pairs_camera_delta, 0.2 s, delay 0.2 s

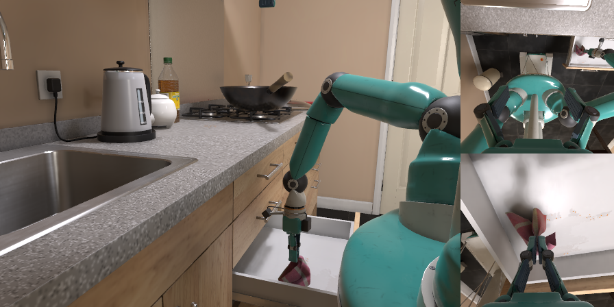R 194 311 1077, 2 99 17, 52 -15 84, 2. L 40 -227 528, 0 98 21, 36 -19 91, 96. Camera 1103, 0 -98 -21

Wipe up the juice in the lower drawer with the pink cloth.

R: position x=+17 y=+20 z=+20 rotation rx=+0.3 ry=+0.0 rz=+0.1 grip=-2 | L: position x=+0 y=+0 z=+0
